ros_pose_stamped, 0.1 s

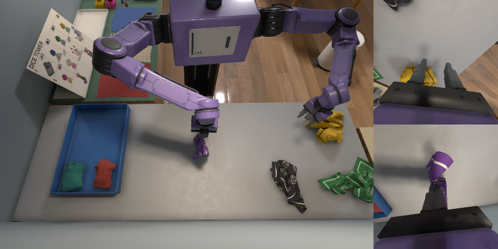R 465 -71 998, 0 0 -100, 12 99 0, 4. L 408 415 932, 0 0 -100, -92 -38 0, 45. Base. Camera 766 -151 1757, -42 2 -91, 8 100 -1
right_pose: {position: {x: 0.4655, y: -0.0714, z: 0.9980}, orientation: {x: 0.060, y: 0.998, z: -0.002, w: 0.002}}
right_gripper: {position: 0.0036}
left_pose: {position: {x: 0.4080, y: 0.4151, z: 0.9324}, orientation: {x: 0.831, y: -0.556, z: 0.002, w: 0.001}}
left_gripper: {position: 0.0449}
base: {forward: 0.0000, left: 0.0000, turn_left: 0.000}

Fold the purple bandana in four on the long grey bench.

right_gripper: {position: 0.0057}
left_pose: {position: {x: 0.4077, y: 0.4150, z: 0.9323}, orientation: {x: 0.831, y: -0.556, z: 0.002, w: 0.001}}
